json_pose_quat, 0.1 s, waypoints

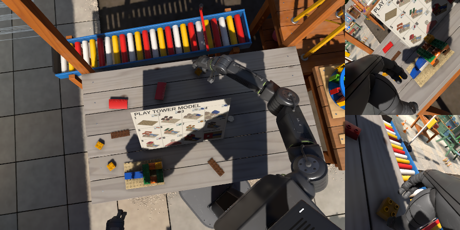R 637 -316 808, 0 0 -100, 98 20 0, 42, tips 13 12 105, 19 67 106, 5 67 105, -8 34 55, -18 33 50. L 322 403 963, 0 0 -100, -75 66 0, 43, tips 13 -11 104, 20 -67 105, 5 -67 105, -8 -34 56, -18 -33 50. Base. Camera 402 90 1933, 12 -12 -98, -65 -76 1
{"right": {"position": [0.637, -0.316, 0.808], "rotation": [0.001, -0.632, -0.775, 0.000], "gripper": 0.042, "thumb": [0.013, 0.012, 0.105], "index": [0.019, 0.067, 0.106], "middle": [0.005, 0.067, 0.105], "ring": [-0.008, 0.034, 0.055], "little": [-0.018, 0.033, 0.050]}, "left": {"position": [0.322, 0.403, 0.963], "rotation": [0.001, -0.410, 0.912, 0.001], "gripper": 0.043, "thumb": [0.013, -0.011, 0.104], "index": [0.020, -0.067, 0.105], "middle": [0.005, -0.067, 0.105], "ring": [-0.008, -0.034, 0.056], "little": [-0.018, -0.033, 0.050]}, "base": [0.000, 0.000, 0.000]}

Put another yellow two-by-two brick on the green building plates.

{"right": {"position": [0.637, -0.315, 0.794], "rotation": [0.000, -0.630, -0.776, -0.001], "gripper": 0.043, "index": [0.020, 0.068, 0.105], "middle": [0.006, 0.067, 0.105]}, "left": {"position": [0.322, 0.402, 0.963], "rotation": [0.001, -0.408, 0.913, 0.001], "thumb": [0.013, -0.011, 0.105], "middle": [0.006, -0.067, 0.105], "little": [-0.018, -0.033, 0.049]}}
